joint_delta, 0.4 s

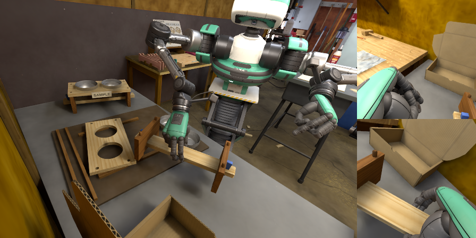R joints 108 38 -117 91 66 -41 71, 620 -110 94, 0 19 -98, 100 2 1, 46, tips 15 14 124, 24 75 126, 6 75 126, -10 43 56, -22 42 51. L joints 104 77 -95 129 42 -51 112, 542 197 243, 42 -53 -74, -86 -49 -13, 0, tips 21 -44 80, 18 -48 124, 6 -43 74, -10 -40 66, -22 -39 60. Torso joints 238. Base. Camera 1049 -9 502, -81 -24 -53, -35 93 11

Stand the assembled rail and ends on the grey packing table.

R467367526407591548363485t503532493i498485496m500484495r500500500l501499501 L502501501501502499498500t500499501i499499500m500500500r500500500l500500500 T499 B500500500
